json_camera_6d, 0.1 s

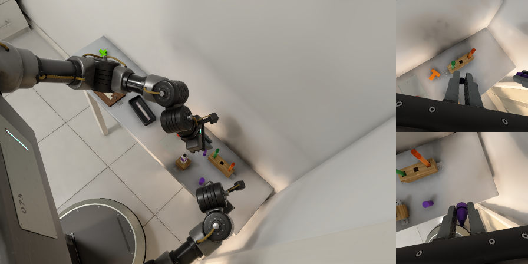R 78 235 994, 19 26 95, 64 70 -32, 21. L 36 42 1001, 47 37 80, 2 90 -43, 11. Base. Camera 1129, 12 -43 -90
{"right": {"position": [0.078, 0.235, 0.994], "rotation": [0.748, -0.664, 0.029, 0.635, 0.702, -0.323], "gripper": 0.021}, "left": {"position": [0.036, 0.042, 1.001], "rotation": [0.884, -0.217, -0.414, 0.022, 0.904, -0.427], "gripper": 0.011}, "base": [0.000, 0.000, 0.000]}

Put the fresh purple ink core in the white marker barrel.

{"right": {"position": [0.078, 0.235, 0.994], "rotation": [0.748, -0.664, 0.028, 0.635, 0.702, -0.323], "gripper": 0.000}, "left": {"position": [-0.012, 0.040, 0.999], "rotation": [0.889, -0.224, -0.400, 0.035, 0.903, -0.429], "gripper": 0.000}, "base": [0.000, 0.000, 0.000]}
